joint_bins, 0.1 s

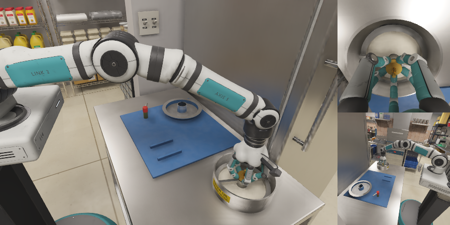R joints 12 73 46 0 61 -146, 770 -144 881, 0 0 -100, -70 71 0, 32, tips 0 -24 146, 23 -8 146, 14 20 146, -14 19 146, -23 -7 146. Torso joints 762. Base. Camera 422 -547 1435, 17 82 -54, 98 -21 0

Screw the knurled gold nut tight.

128 128 129 128 128 168 28 128 129 127 126 129 127 128 127 128 128 127 127 128 128 128 128 128 128 128
